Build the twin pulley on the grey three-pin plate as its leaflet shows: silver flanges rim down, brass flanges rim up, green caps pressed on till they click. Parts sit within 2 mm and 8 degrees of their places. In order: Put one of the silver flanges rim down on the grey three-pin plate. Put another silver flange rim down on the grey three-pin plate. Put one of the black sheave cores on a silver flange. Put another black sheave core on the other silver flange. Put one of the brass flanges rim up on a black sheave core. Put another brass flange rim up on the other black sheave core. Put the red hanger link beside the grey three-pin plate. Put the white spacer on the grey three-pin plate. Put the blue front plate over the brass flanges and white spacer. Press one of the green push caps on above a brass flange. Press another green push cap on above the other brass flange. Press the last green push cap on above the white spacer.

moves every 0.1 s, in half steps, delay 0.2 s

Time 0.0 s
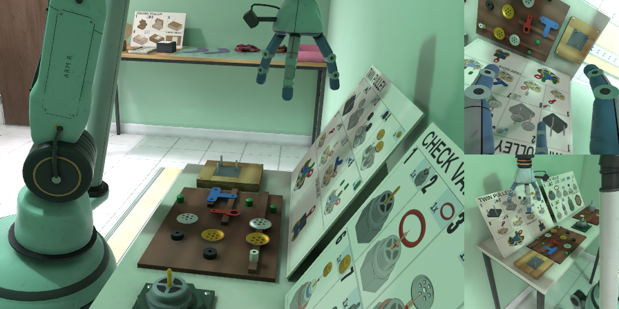C520 R529540455499600500527501596142t500418647i571541647m429541647e445486440

hold
R501500498
R504500498 B498500500
R508500499 B496500500
R511500498 B494500500
R515500496 B492500500
R518500496 B491500500
R519500494 B489500500
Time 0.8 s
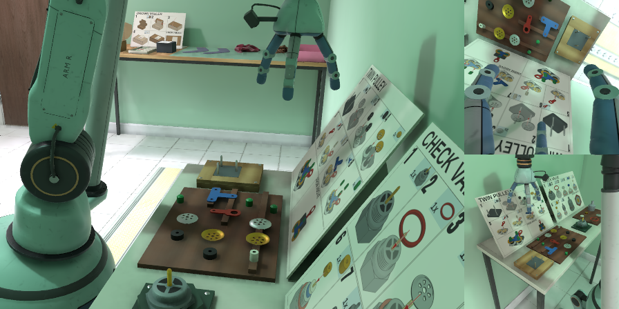C520 R530540455499600500527501596142t500418647i571541647m429541647e445486441

R525500493 B488500500
R525500493 B487500500
R528500493 B486500500
R529500491 B485500500
R529500491 B484500500
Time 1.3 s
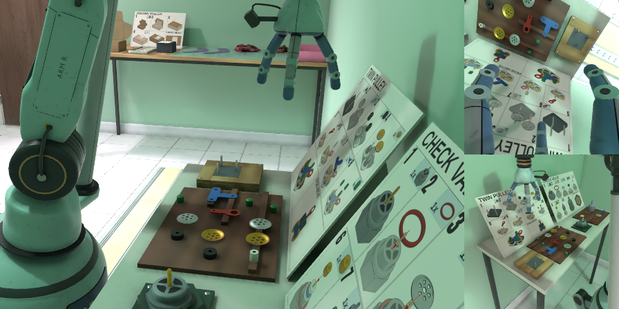C520 R530540455499600500527501596142t500418647i571541647m429541647e445488444

R532500491 B484500500
R533500492 B484500500
R533500492 B484500500
R532500491 B484500500
R529500491 B484500500
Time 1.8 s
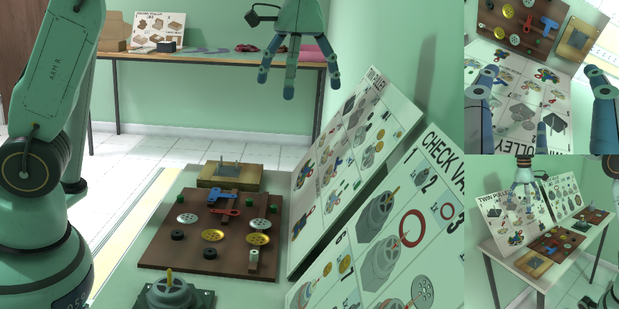C520 R530539455499600500527500596142t500418647i571541647m429541647e445491447

R526502492 B485500500
R525502493 B487500500
R525500493 B488500500
R522500494 B489500500
R518500496 B491500500
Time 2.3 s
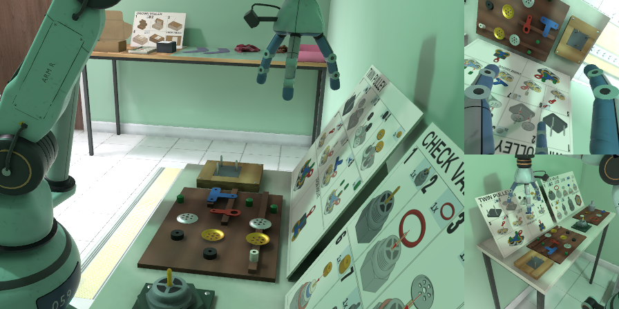C520 R529540455499600500527500596142t500418647i571541647m429541647e445495450

R515500496 B492500500
R514502495 B494500500
R510500497 B496500500
B498500500
hold
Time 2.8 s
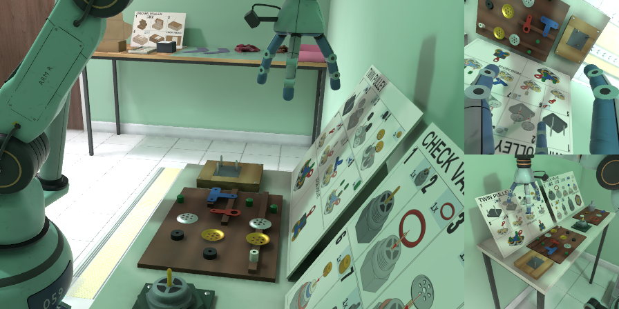C520 R530540455499600500527500596142t500418647i571541647m429541647e446498451

hold
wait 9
R485510494500504500500t500504500i496498500m504498500
R470520487500506500500t500512500i490494500m510494500
R454526478500510500500t500511500i490494500m510494500
R443534476500512500500t500509499i491495499m509495499
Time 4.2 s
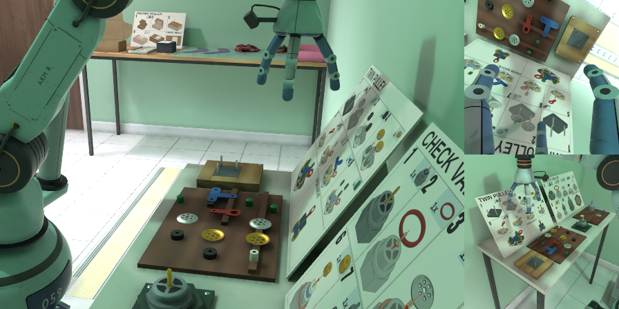C520 R529541455499600500528501596142t500419647i570540647m430540647e444498451

R437538474500512500500t500506500i491495500m509495500
R436538472500514500500t500505500i490495500m510495500
R439538472500514500500t500506500i490494500m510494500
R439540472500514500500t500507500i490494500m510494500
R439538475500512500500t500508500i490494500m510494500
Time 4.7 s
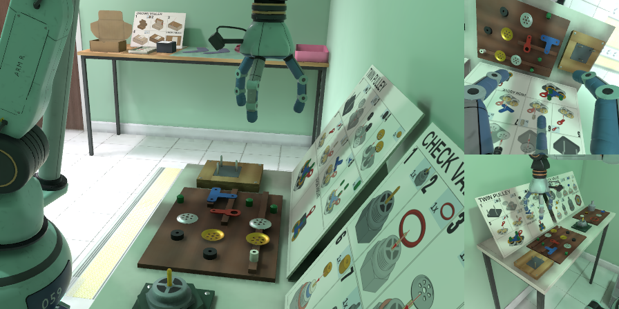C520 R514550448499600500538500592110t500434647i553531647m447531647e427489448

R437538474500512500500t500508500i490494498m510494498
R439538472500514500500t500508500i490494494m510494494
R440538473500514500500t500509500i490494490m510494490
R442546474499514502500t500509500i489494488m511494488
R448550476499512502500t500512494i492495492m508495492
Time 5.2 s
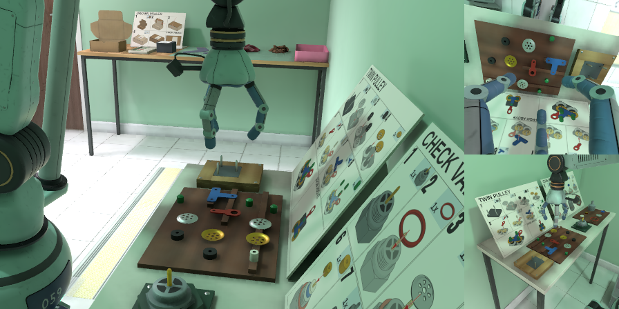C520 R497561441500600501550499587077t500447647i537521644m463521644e411484448

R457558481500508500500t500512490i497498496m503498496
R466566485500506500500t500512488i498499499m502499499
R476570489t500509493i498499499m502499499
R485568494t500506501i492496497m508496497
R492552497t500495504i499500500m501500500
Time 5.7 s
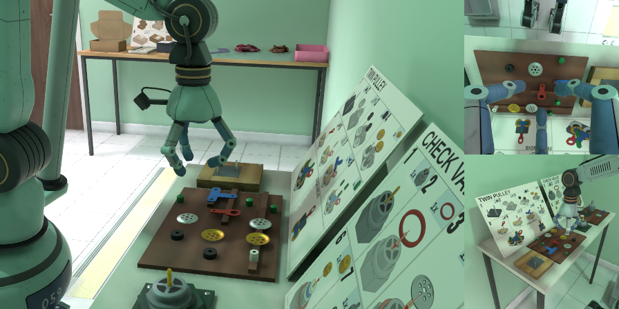C520 R484576435500600501558499582048t500465637i526515633m474515633e403483450

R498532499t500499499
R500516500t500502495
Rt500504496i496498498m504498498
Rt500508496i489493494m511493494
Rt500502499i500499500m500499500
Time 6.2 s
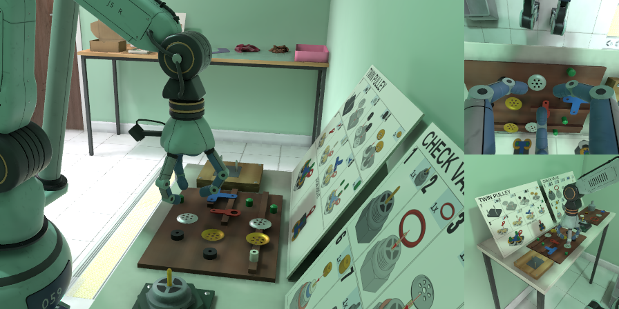C520 R482588434500600501558500581042t500468635i524514632m476514632e406484450

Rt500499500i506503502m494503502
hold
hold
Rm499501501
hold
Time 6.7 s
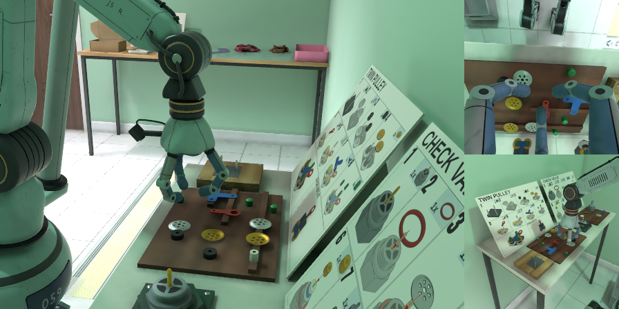C520 R482587434500600500558500581040t500471633i524514632m476514632e406484450

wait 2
R499500492500514500500
R497500483500528500500
R495500479500532500500
R494500481500532500500
R494500481500532500500
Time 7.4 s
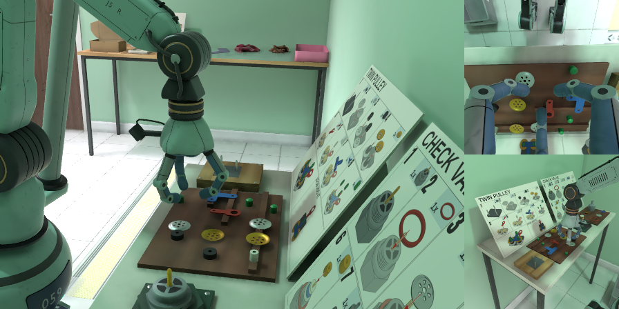C520 R481587433500600500566500575042t500471633i525514632m475515633e406484450

R495500479500532500500
R497500480500532500500
R497500480500534500500
R496500482500530500500
R496500485499524502500
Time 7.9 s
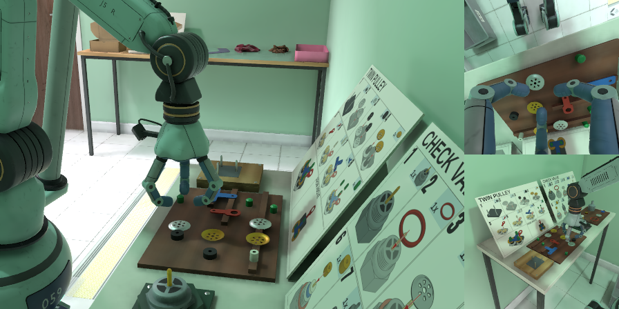C520 R480587427500600501586499552042t500471633i525514632m475515633e407484451

R499500492499516502500
R500500497
hold
hold
hold
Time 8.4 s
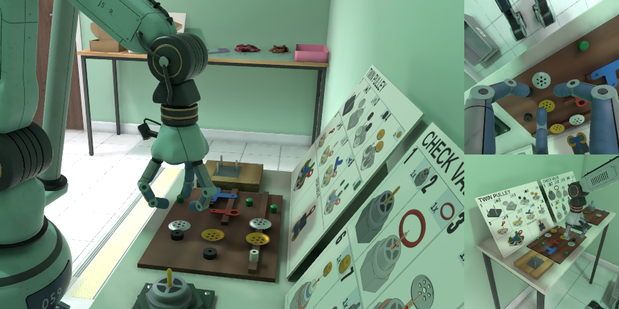C520 R479587424500600500594500535042t500471633i525514632m475515633e407484451

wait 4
R499512502
R496524502
R496530502
R495528504
R498526503
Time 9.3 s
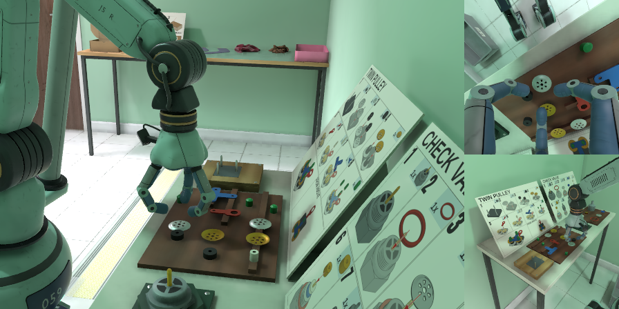C520 R479591424500600500594500535042t500471633i525514632m475515633e408484450

R499524502
R500520500
R500518500
R500514500
R500510500
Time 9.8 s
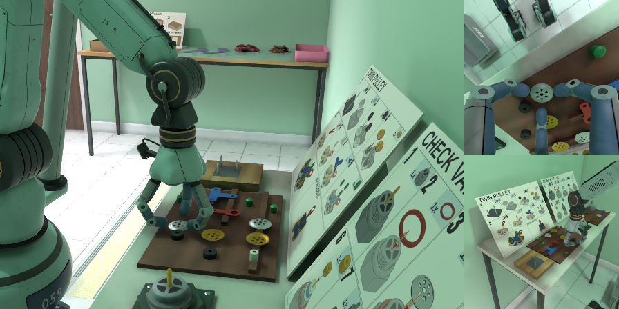C520 R478597425500600500594500535042t500471633i525514632m475515633e411484449

R500506500
Ri500500501
hold
Rm499500501
Rt500505501i496498501m504498501
hold
Rm504498500
Rt500503500i496498500m504498500
Ri496498500m504498500
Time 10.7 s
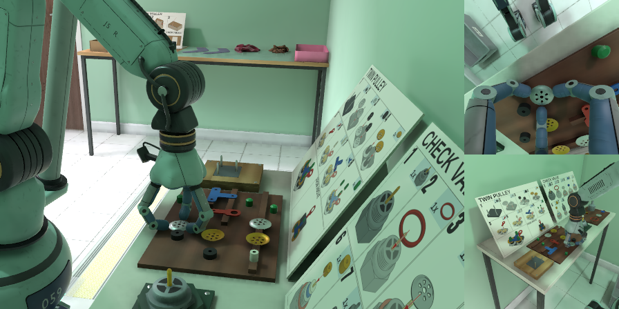C520 R478598425500600500594500535036t500475632i523513632m478513632e412485449

Rt500498500i499500500m501500500
Rt500500499i497498498m503498498
Rt500502499i495498498m505497498
Rt500502499m504498498
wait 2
R500496500
R500486500
R500466500
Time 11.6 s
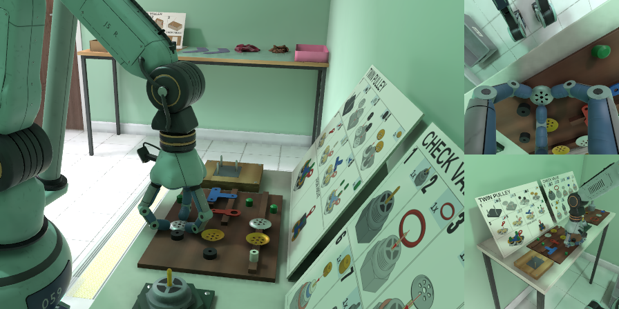C520 R478599425500600500594500535033t500475632i521512632m479512632e412485449

R501450506
R507444530500494500500
R516446559500490500500
R525466583500488500500
R529488599502486501500
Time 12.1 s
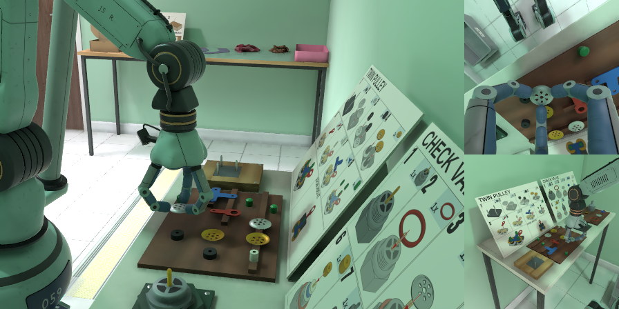C520 R479589428500600500593500536033t500475632i521512633m479512632e407484450

R532500605503484500500
R531502610503484500500
R530500607503484500500
R532502608503484500500
R530502607503484500500
